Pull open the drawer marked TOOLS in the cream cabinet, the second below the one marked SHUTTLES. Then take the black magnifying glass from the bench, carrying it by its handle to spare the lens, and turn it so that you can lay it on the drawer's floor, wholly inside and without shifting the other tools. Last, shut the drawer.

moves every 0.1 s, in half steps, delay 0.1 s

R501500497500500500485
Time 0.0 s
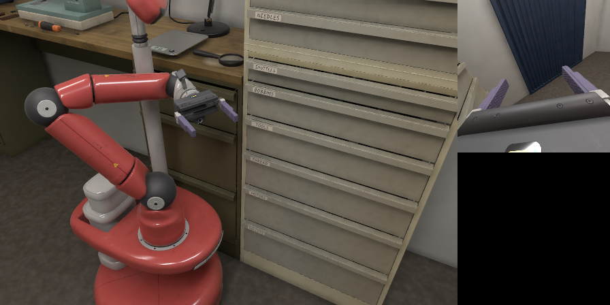C536 R491619443551507414414504449110e384611454

R508500498502498499500
R517498497506496499470
R533496497512492497500
R551496495520486495483
R568498497526482494500
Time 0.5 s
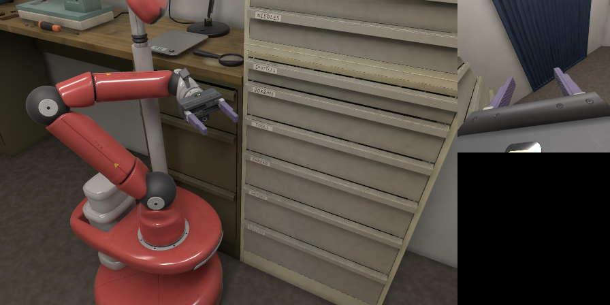C536 R498619443556513418417511445067e387608453

R575498497530480492486
R576500499530478492500
R573500498530476492500
R573502498532476490500
R572504499532476490500
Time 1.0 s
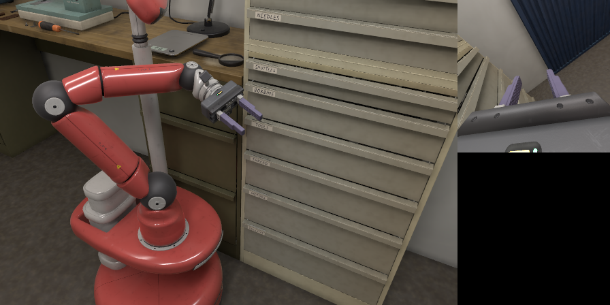C536 R516618443571527435429531436053e393604449

R568508501530476492500
R567510502530476492500
R564510502530476492500
R562510503530476492500
R558514503529476490500
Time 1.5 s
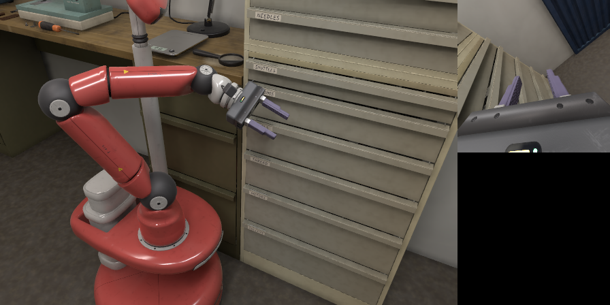C536 R534621444584536461446554435053e400600444

R556516504529476490500
R552518506530476492500
R551518507530476492500
R545520506530476492500
R544522507530476492500
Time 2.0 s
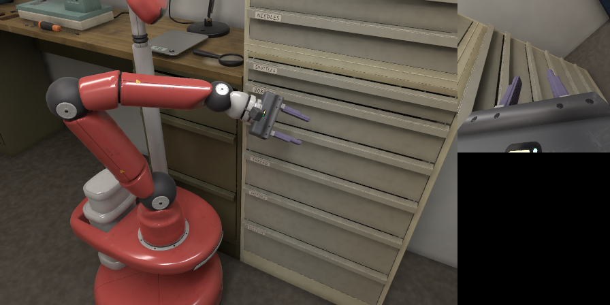C536 R549625446593536490465575443053e407597439

R541522506529476490500
R537524508529476490500
R533526508530476492500
R531528509530476492500
R528528509530476492500e552504446
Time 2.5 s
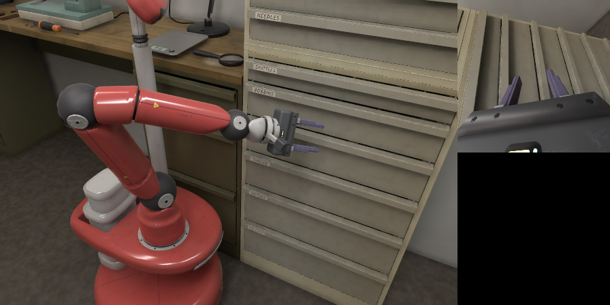C536 R560633448594525523485592463053e421596425

R524528509528478493500e552504455
R521528511529478494500e553506457
R516526511531476493500
R514522512528476493500
R513518513528478493500
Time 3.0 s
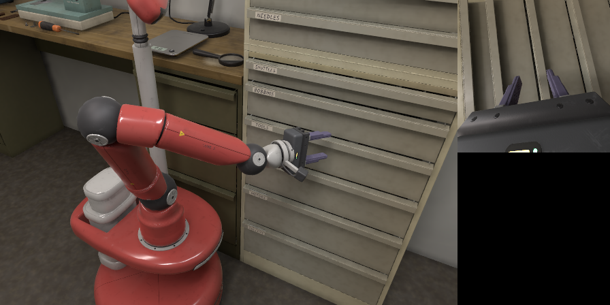C536 R565640451588511546495599485053e433598415

R514520520523482496500
R517524529517488497500
R522520536508494498500
R521512539
R517504532
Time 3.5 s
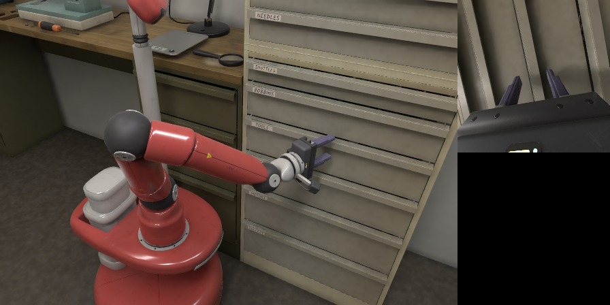C536 R570645459582500557500600500053e448601407

R511500522
R506500510
hold
hold
R497498499500500500460
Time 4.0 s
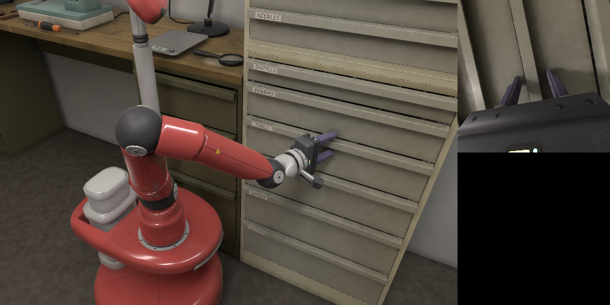C536 R573646463582500557500600500053e453600409

R497498499500500500460
R497498499500500500460
R497498499500500500464
hold
hold
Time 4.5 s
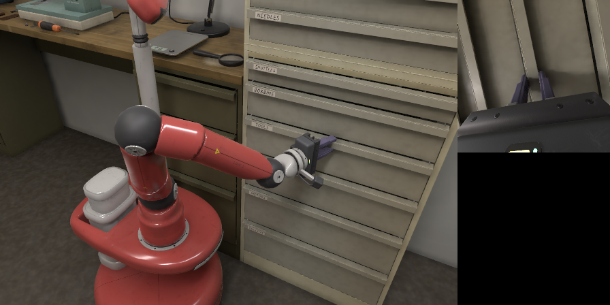C536 R573645463582500557500600500023e453600409

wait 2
R494502494
R490500487
R482500474
R473500458
R463500438
R456500426
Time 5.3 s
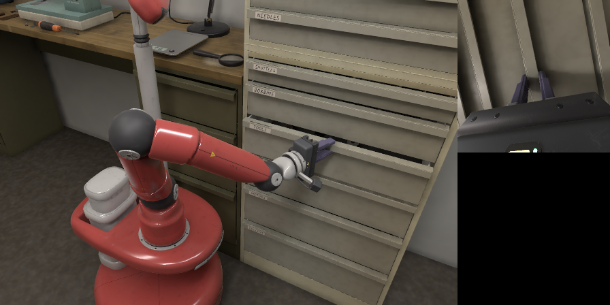C536 R569645456582500557500600500023e447602405

R453500421
R452500415
R447500408e432520484
R445500405e437514496
R445500405e443510502
